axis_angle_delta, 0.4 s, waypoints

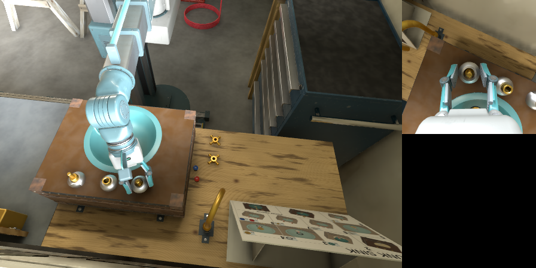R 192 -799 211, 21 -42 -89, -90 -44 0, 47. Camera 362 -970 823, -3 49 -87, 99 11 3

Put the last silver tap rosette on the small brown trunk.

position: 0.0 0.0 -2.1; rotation: 0.01 -0.04 1.00 0.6; gripper: 3.7
